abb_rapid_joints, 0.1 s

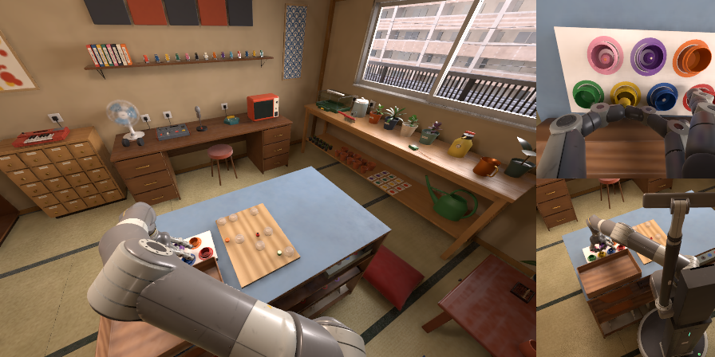R joints -65 59 -39 75 20 70 81, 551 450 77, 0 0 -100, 17 -99 0, 0, tips 0 -13 158, 30 106 171, 0 8 161, -30 105 171. Torso joints 790. Base. Camera 24 135 853, 77 -20 -61, -25 -97 0
MoveAbsJ [-65.3,59.1,-39.2,75.1,19.9,69.7,81.0], vmax, fine, tool0;
g_MoveTo 0.0;
Set_thumb [0.0,-13.2,158.3];
Set_index [30.3,105.7,170.8];
Set_middle [0.0,7.7,160.6];
Set_ring [-30.3,105.2,171.2];
Set_torso [790.4];
Set_base [0.0,0.0,0.0];

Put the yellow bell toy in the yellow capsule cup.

MoveAbsJ [-65.2,59.3,-39.1,75.0,20.0,69.6,80.9], vmax, fine, tool0;
Set_thumb [0.0,-10.9,156.7];
Set_index [30.3,106.1,170.7];
Set_middle [0.0,2.9,157.9];
Set_ring [-30.3,105.7,170.7];
